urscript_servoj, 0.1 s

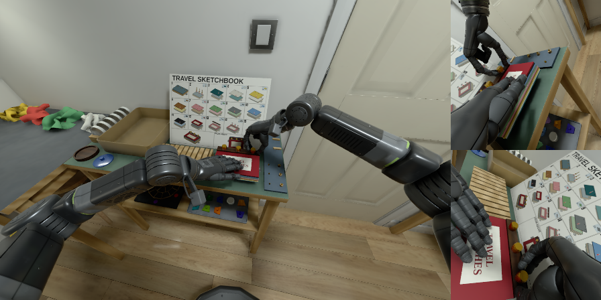R joints 94 35 -76 88 85 -61 3, 590 -68 878, -1 6 -100, 63 77 3, 24, tips 13 27 124, 25 66 125, 7 67 126, -10 41 58, -22 41 53. L joints 66 41 -57 126 54 -72 26, 454 55 832, 9 -8 -99, -67 73 -12, 30, tips 56 -104 75, 27 -143 96, 4 -153 102, -18 -145 98, -40 -123 85. Torso joints 173. Base. Head 4 33. Camera 171 6 1259, 73 6 -68, 7 -100 -1
servoj([1.6370, 0.6044, -1.3231, 1.5412, 1.4900, -1.0708, 0.0445]) # right
rq_move(191) # right
set_thumb([0.013, 0.027, 0.124]) # right
set_index([0.025, 0.066, 0.125]) # right
set_middle([0.007, 0.067, 0.126]) # right
set_ring([-0.010, 0.041, 0.058]) # right
set_little([-0.022, 0.041, 0.053]) # right
servoj([1.1564, 0.7124, -0.9904, 2.1935, 0.9469, -1.2606, 0.4547]) # left
rq_move(176) # left
set_thumb([0.056, -0.104, 0.075]) # left
set_index([0.027, -0.143, 0.096]) # left
set_middle([0.004, -0.153, 0.102]) # left
set_ring([-0.018, -0.145, 0.098]) # left
set_little([-0.040, -0.123, 0.085]) # left
set_torso([0.173])
set_base([0.000, 0.000, 0.0000])
set_head([0.0678, 0.5713])

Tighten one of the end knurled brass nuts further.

servoj([1.5976, 0.5328, -1.2339, 1.3372, 1.7643, -1.1990, -0.5656]) # right
rq_move(193) # right
set_thumb([0.014, 0.027, 0.124]) # right
set_index([0.024, 0.066, 0.125]) # right
set_middle([0.007, 0.066, 0.126]) # right
set_ring([-0.010, 0.040, 0.063]) # right
set_little([-0.022, 0.040, 0.055]) # right
servoj([1.1731, 0.6936, -1.0103, 2.1627, 0.9789, -1.3070, 0.4487]) # left
rq_move(216) # left
set_index([0.027, -0.143, 0.097]) # left
set_middle([0.004, -0.132, 0.120]) # left
set_ring([-0.018, -0.144, 0.098]) # left
set_little([-0.040, -0.122, 0.086]) # left
set_base([0.000, 0.000, -0.0002])
